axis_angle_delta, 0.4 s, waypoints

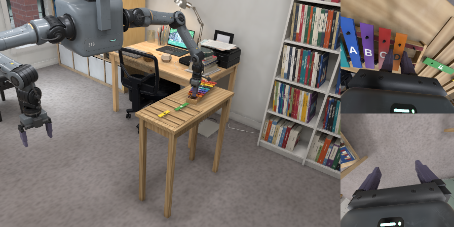R 333 -507 1055, 0 0 -100, 0 100 0, 94. L 193 693 854, 0 0 -100, 37 -93 0, 24. Base. Camera 1458 -890 1808, -60 63 -49, 70 71 6

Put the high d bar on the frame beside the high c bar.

right position: 0.0 0.0 0.0
left position: 0.0 0.0 0.0; gripper: 3.9
base: 0.0 0.0 0.0
